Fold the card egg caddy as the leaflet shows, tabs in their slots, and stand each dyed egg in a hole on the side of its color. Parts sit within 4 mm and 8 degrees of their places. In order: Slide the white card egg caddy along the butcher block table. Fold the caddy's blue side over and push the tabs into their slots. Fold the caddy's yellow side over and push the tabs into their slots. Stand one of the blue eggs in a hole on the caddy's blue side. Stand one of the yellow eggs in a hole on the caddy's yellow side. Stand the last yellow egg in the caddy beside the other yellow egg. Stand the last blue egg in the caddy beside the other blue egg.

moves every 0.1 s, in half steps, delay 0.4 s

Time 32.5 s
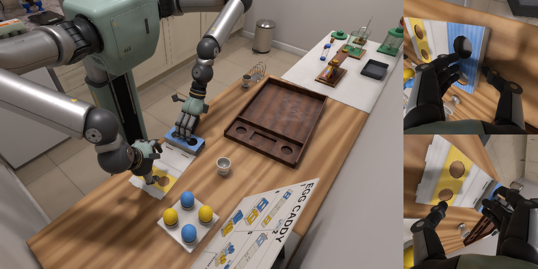C546 R463657363517580557488444582066t500445645i523556646m500529646r477529646e384568352 L490669408477588459542547577043t500531645i523470647m500470647r477470647e537580502

R482508474517530510500t500512500i500488500
R485508478515528508500t500505500i500488500
R490506485511520505500t500505500i500495500
R493502493506512503500t500504500i500496500e498500500
R498500498504506501500t500513497i500495499m500494499r500494499
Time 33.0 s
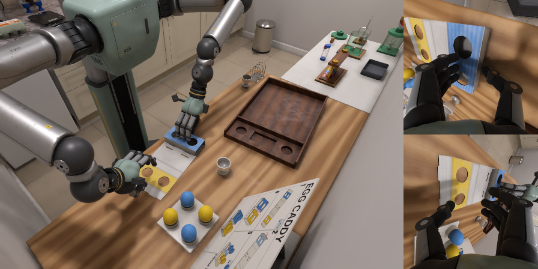C546 R458659354528571564518431570049t500461645i523540647m500528646r477528646e377575351 L490669408477588459542547577043t500531645i523470647m500470647r477470647e537580502

R501498504500502500500t500501500i500498500m500500501r500500501
R499498504t500499500m500501500r500501500
Rt500497501
hold
hold
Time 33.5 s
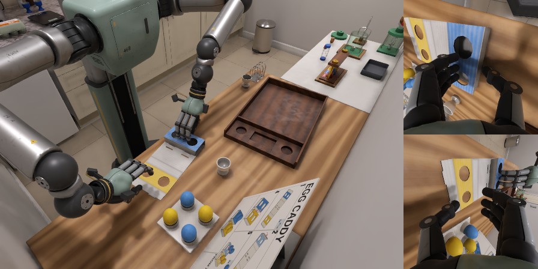C546 R456660350536566565532425558039t500471645i523529647m500527646r477527646e374578351 L490669408477588459542547577043t500531645i523470647m500470647r477470647e537580502

hold
hold
L499498504
L499498506
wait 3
R497518506500502500500 L498504500i500501500m500501500r500501500
